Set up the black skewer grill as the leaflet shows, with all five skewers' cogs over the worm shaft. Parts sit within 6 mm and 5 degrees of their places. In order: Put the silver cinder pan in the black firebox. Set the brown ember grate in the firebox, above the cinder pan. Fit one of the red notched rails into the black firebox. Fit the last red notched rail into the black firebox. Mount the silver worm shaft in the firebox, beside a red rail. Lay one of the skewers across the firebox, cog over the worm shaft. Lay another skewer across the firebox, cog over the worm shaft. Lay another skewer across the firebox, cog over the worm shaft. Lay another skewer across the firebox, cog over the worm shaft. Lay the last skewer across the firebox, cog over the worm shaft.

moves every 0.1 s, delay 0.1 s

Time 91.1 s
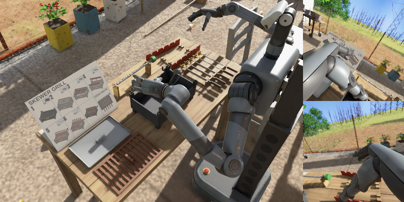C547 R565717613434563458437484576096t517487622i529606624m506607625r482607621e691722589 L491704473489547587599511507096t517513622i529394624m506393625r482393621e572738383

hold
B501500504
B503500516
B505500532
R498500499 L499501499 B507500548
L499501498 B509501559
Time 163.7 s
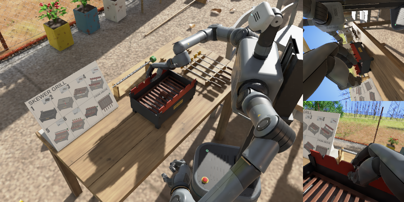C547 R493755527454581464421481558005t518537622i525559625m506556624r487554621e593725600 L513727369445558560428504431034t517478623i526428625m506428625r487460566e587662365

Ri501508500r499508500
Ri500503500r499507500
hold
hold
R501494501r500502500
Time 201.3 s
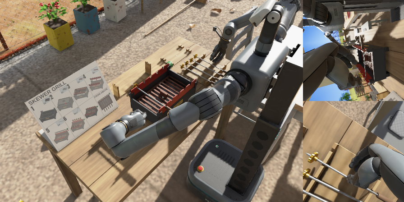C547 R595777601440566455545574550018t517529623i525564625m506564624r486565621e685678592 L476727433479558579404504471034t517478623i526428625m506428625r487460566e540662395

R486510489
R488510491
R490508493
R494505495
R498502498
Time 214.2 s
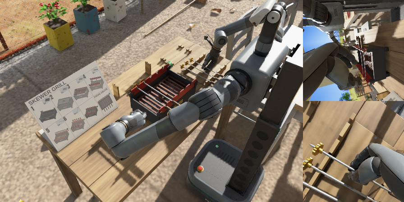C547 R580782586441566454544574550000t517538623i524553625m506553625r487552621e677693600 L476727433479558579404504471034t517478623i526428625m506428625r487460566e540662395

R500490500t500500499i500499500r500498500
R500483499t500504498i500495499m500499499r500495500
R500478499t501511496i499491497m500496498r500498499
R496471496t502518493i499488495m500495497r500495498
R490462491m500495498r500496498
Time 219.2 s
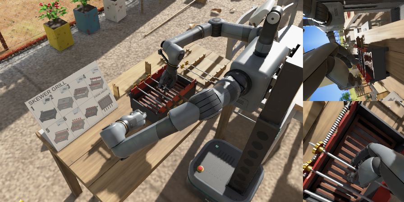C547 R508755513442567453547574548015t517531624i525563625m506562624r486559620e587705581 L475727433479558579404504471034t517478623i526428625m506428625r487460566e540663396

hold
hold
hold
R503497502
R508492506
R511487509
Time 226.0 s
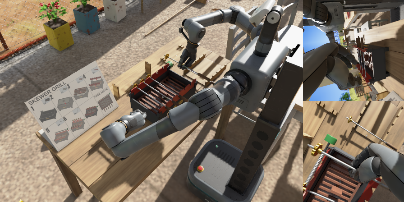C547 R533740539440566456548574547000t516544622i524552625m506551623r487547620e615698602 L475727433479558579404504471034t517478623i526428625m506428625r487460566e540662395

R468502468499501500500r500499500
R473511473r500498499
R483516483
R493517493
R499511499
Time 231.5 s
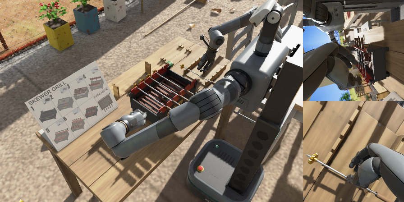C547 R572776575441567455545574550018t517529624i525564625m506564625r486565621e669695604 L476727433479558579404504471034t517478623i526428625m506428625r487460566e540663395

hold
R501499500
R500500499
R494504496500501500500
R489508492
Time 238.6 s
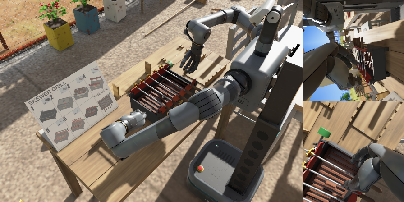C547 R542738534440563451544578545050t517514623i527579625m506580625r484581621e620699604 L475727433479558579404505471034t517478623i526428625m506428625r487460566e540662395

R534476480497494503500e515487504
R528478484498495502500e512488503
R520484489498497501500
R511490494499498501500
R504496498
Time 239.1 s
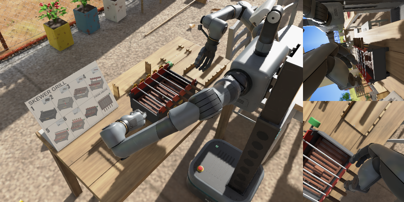C547 R558727525441558443537581545050t517513623i527579625m506580625r484580621e627694606 L476727433479558579404504471034t517478623i526428625m506428625r487460566e540662395

hold
R500500500
hold
hold
hold
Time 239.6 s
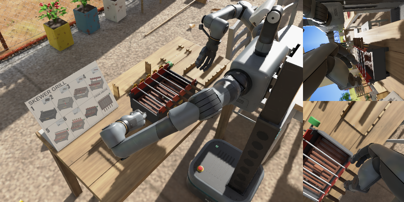C547 R558726524442558443536581545050t517513623i527579625m506580625r484580621e628693607 L476727433479558579404504471034t517478623i526428625m506428625r487460566e540662395

hold
hold
hold
hold
hold
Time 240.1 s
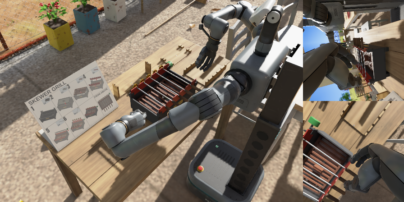C547 R558726524442558443536581545050t517513623i527579625m506580625r484580621e628693607 L475727433479558579404504471034t517478623i526428625m506428625r487460566e540662395

done
